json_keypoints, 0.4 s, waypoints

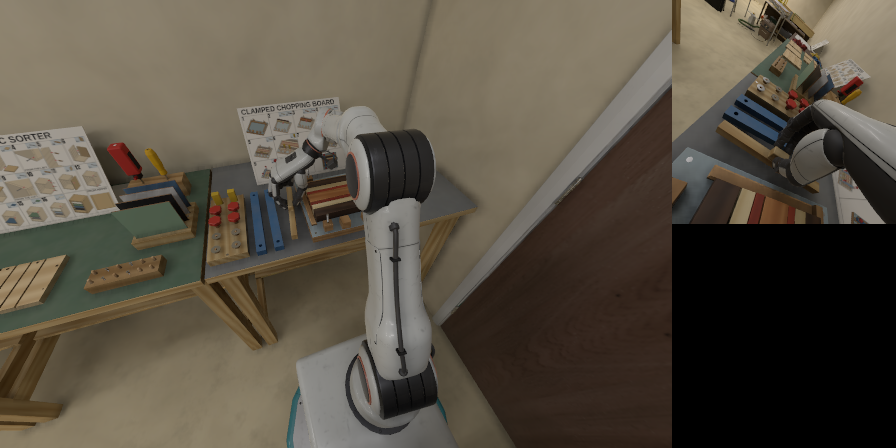R 634 86 70, 2 7 -100, 10 99 7, 12, tips 22 52 175, 34 85 177, 9 85 177, -14 58 85, -30 57 77. Base. Head -19 47. Camera 18 130 595, 65 -22 -73, -33 -94 0
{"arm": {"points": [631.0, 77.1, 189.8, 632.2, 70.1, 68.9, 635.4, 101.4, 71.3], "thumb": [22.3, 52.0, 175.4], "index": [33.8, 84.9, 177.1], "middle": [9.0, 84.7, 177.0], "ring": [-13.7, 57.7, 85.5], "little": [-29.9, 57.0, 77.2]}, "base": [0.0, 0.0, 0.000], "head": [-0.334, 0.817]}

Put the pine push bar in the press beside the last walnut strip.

{"arm": {"points": [616.7, 54.7, 245.2, 618.2, 52.4, 124.8, 623.5, 71.7, 126.2], "thumb": [26.0, 86.9, 160.2], "index": [30.9, 68.2, 170.1], "middle": [7.9, 66.9, 168.9], "ring": [-14.7, 58.9, 80.2], "little": [-30.3, 58.5, 73.1]}, "base": [-0.8, 0.3, 0.000]}
